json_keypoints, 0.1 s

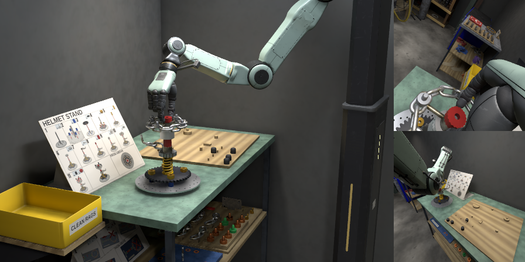R 460 503 259, -8 3 -100, -5 100 3, 23, tips 19 27 149, 20 86 150, 8 53 87, -14 49 79. Camera -607 2163 763, 48 -84 -27, -87 -49 0
{"arm": {"points": [469.8, 499.5, 378.6, 461.0, 481.3, 258.4, 458.7, 524.3, 259.7], "thumb": [19.1, 27.0, 148.6], "index": [19.9, 85.6, 150.0], "middle": [8.4, 52.8, 87.3], "ring": [-13.5, 48.6, 79.3]}}

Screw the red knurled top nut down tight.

{"arm": {"points": [470.7, 503.0, 379.5, 467.5, 483.1, 259.3, 451.4, 522.7, 260.8], "thumb": [19.3, 26.9, 148.7], "index": [19.1, 84.6, 149.9], "middle": [7.8, 52.9, 88.5], "ring": [-13.5, 48.6, 79.4]}}
